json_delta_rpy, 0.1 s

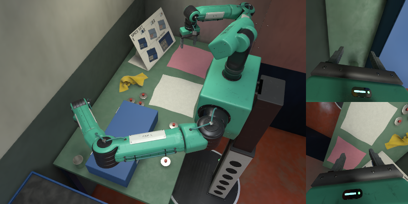R 342 -403 1181, -1 0 -100, 76 65 -1, 73. L 696 258 975, 0 1 -100, -100 0 0, 80. Base. Camera 84 794 2135, 24 -57 -78, -93 -37 -1

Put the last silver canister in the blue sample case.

{"left": {"position": {"x": -1.1, "y": 20.7, "z": -1.6}}}
